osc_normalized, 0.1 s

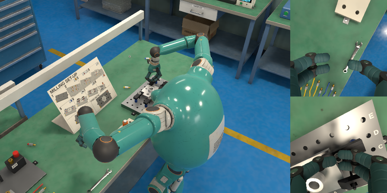R 382 -319 75, 4 1 -100, -39 -92 -2, 2, tips 0 -13 129, 12 7 130, -12 7 130. L 278 401 164, 1 0 -100, -95 -30 -1, 30, tips 0 24 130, 12 -23 131, -12 -23 131. Base. Camera -456 1009 1311, 42 -62 -66, -82 -57 1

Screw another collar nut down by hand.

[0.000, 0.000, 0.000, 0.000, 0.000, 0.000, 0.93, 0.000, -0.041, 0.017, 0.000, 0.033, 0.012, 0.000, 0.044, 0.020, 0.000, 0.000, 0.000, 0.000, 0.000, 0.000, 0.52, 0.000, 0.000, 0.000, 0.000, 0.000, 0.000, 0.000, 0.000, 0.000, 0.000, 0.000, 0.000]
